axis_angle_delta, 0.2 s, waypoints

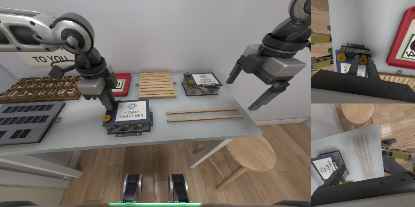R 361 -270 122, 0 0 -100, -100 -7 0, 110. L 360 159 70, 0 0 -100, 100 -2 0, 23. Base. Head 0 49. Camera 118 0 343, 66 0 -75, 0 -100 0

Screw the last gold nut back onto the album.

right position: 0.0 0.0 0.0; rotation: 0.45 -0.44 -0.78 0.6
left position: 0.0 0.1 0.1; rotation: 0.00 0.00 -1.00 50.7; gripper: 1.2
base: 0.0 0.0 0.0
head: -0.2 -0.1
